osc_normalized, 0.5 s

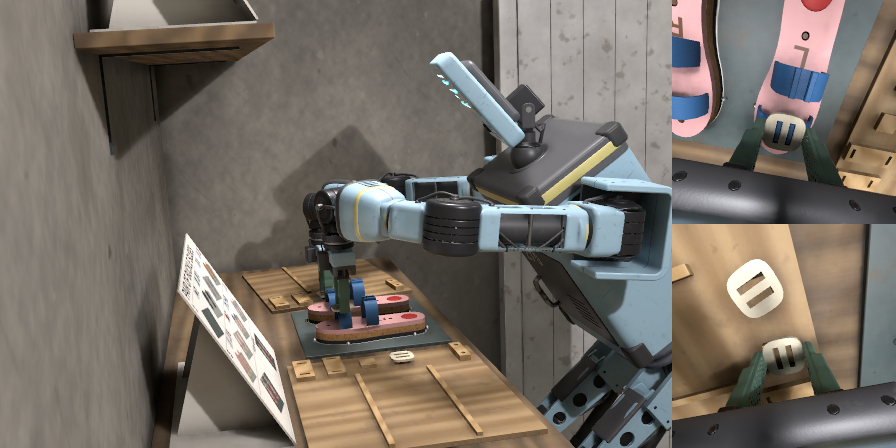R 560 -266 28, 1 0 -100, -7 100 0, 42. L 567 40 85, 0 0 -100, 0 100 0, 42. Base. Camera 793 1574 559, -14 -97 -19, -99 16 -6

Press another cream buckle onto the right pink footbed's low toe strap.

[0.004, 0.240, 0.244, -0.008, 0.009, -0.012, 0.38, -0.006, 0.009, -0.109, 0.000, 0.000, 0.000, 0.37, 0.000, 0.000, 0.000]
